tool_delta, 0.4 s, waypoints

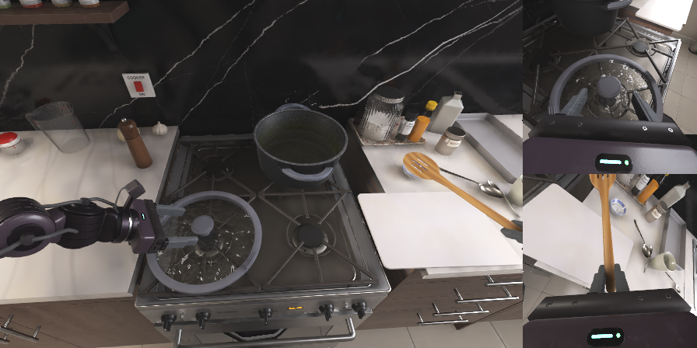R 527 451 276, 5 72 69, 76 -48 44, 15. L -180 502 319, 66 64 39, 51 0 -86, 82. Base. Head 0 46. Camera 1488, 0 72 70, 100 0 0

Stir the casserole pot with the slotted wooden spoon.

R426453513515491551485 L500500500 B500500500
